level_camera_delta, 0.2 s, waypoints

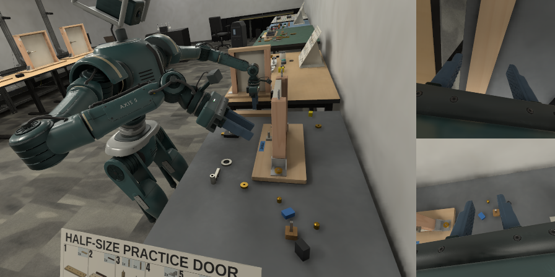R 57 282 538, 80 58 -16, -20 0 -98, 38. L 203 567 1392, 0 100 0, -30 0 -95, 74. Base. Camera 1378, -7 48 88, 99 14 0

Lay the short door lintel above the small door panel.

R500500500 L500524502499500501500 B500500500
